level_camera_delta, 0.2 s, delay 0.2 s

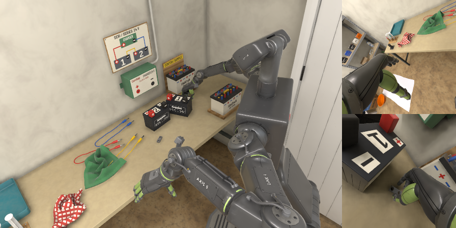R 15 1014 1457, 0 100 0, -96 0 30, 16, tips 15 25 125, 15 69 125, 7 43 74, -10 40 66, -22 39 60. L -125 735 510, 1 100 -1, 99 -1 -12, 96, tips 15 12 123, 21 -106 124, 4 -106 125, -13 -107 122, -28 -104 102. Base. Camera 1040, -6 61 79, 99 10 0

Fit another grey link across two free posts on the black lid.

R501514499500500500484t500507500i500492500m500500500r500500500l500500500 L500500499 B500500500
